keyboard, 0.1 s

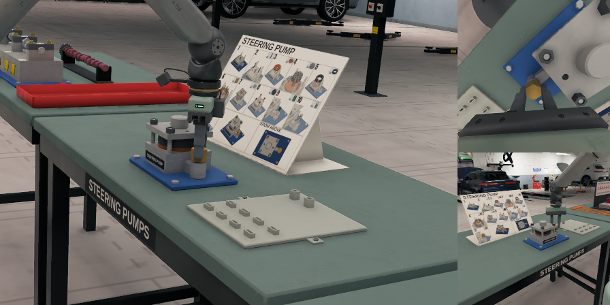R -31 396 1524, 0 100 1, 9 -1 100, 29. Base. Camera 460, 2 25 97, 100 -7 0

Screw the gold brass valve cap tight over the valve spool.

> f1 e4 x29
